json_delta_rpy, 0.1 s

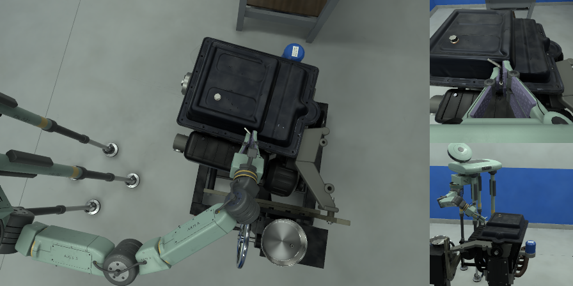R 403 732 1018, -57 59 -57, 73 68 -2, 4. Camera 476 552 1885, -14 9 -99, 56 83 0

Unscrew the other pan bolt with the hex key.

{"arm": {"position": {"x": 0.1, "y": -0.2, "z": 1.0}, "rotation": {"roll": 0.1, "pitch": 0.1, "yaw": 2.7}, "grip": 0.00}}
